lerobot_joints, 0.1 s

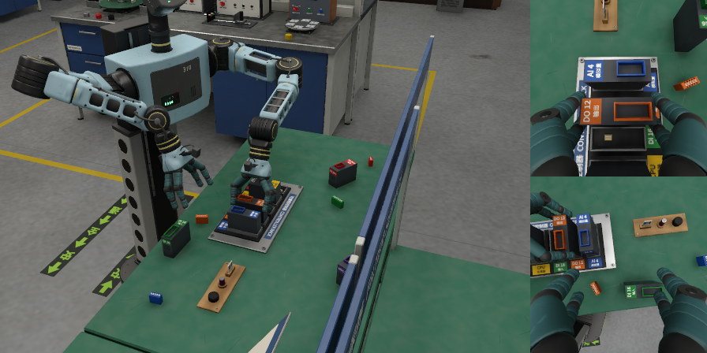R joints -23 125 21 131 94 -47 134, 449 -237 159, 39 11 -91, 26 -96 0, 102, tips 19 -60 131, 19 59 131, -19 59 131, -19 -59 131. L joints 87 17 -99 85 -92 51 -90, 517 -81 72, 18 -46 -87, -93 -36 -1, 83, tips 19 48 131, 19 -51 131, -19 -50 131, -19 49 132. Torso joints 647. Base. Camera 1375 -932 939, -58 61 -54, 73 68 -1
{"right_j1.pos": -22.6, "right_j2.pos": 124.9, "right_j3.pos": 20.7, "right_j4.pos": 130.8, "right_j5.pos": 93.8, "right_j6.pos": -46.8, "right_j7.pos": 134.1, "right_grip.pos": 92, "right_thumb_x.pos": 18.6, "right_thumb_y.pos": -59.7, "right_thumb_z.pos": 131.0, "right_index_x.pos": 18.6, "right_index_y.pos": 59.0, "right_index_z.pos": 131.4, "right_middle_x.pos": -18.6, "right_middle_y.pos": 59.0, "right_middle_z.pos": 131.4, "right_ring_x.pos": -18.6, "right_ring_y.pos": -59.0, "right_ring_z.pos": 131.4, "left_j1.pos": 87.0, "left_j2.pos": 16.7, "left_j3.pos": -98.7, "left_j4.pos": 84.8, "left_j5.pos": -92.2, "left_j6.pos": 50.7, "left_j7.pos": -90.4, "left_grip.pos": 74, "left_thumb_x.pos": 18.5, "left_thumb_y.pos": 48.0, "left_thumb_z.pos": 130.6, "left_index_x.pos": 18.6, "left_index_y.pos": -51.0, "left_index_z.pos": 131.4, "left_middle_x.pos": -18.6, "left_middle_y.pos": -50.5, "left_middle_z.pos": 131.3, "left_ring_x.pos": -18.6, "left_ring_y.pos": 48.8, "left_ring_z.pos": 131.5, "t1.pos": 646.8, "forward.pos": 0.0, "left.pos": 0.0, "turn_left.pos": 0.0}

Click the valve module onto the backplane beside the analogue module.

{"right_j1.pos": -23.0, "right_j2.pos": 125.1, "right_j3.pos": 20.9, "right_j4.pos": 130.3, "right_j5.pos": 94.2, "right_j6.pos": -46.7, "right_j7.pos": 133.8, "right_grip.pos": 92, "right_thumb_x.pos": 18.6, "right_thumb_y.pos": -59.3, "right_thumb_z.pos": 131.6, "right_index_x.pos": 18.6, "right_index_y.pos": 59.3, "right_index_z.pos": 131.3, "right_middle_x.pos": -18.6, "right_middle_y.pos": 59.3, "right_middle_z.pos": 131.3, "right_ring_x.pos": -18.6, "right_ring_y.pos": -59.3, "right_ring_z.pos": 131.3, "left_j1.pos": 85.7, "left_j2.pos": 16.0, "left_j3.pos": -99.4, "left_j4.pos": 83.4, "left_j5.pos": -92.7, "left_j6.pos": 49.9, "left_j7.pos": -91.1, "left_grip.pos": 61, "left_thumb_x.pos": 18.3, "left_thumb_y.pos": 14.0, "left_thumb_z.pos": 125.8, "left_index_x.pos": 18.6, "left_index_y.pos": -0.2, "left_index_z.pos": 121.3, "left_middle_x.pos": -18.6, "left_middle_y.pos": 1.0, "left_middle_z.pos": 120.2, "left_ring_x.pos": -18.6, "left_ring_y.pos": 0.9, "left_ring_z.pos": 121.5, "t1.pos": 646.3, "forward.pos": 0.1, "left.pos": -0.1, "turn_left.pos": 0.0}
